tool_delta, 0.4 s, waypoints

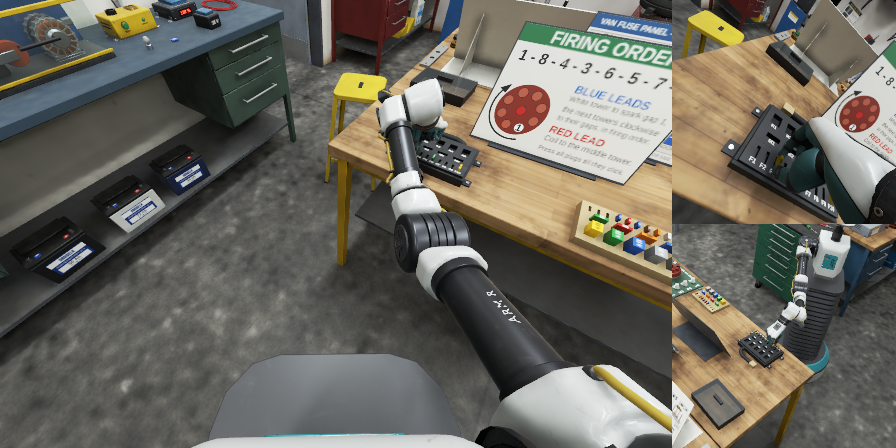R 234 478 623, 2 100 4, 56 -4 82, 4, tips 16 34 124, 16 61 125, 6 45 63, -10 43 56, -22 42 51. Base. Camera 531, 0 81 59, 100 0 0

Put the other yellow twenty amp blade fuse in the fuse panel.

R499498510501500500496t505538481i508463479m500500500r500500500l500500500
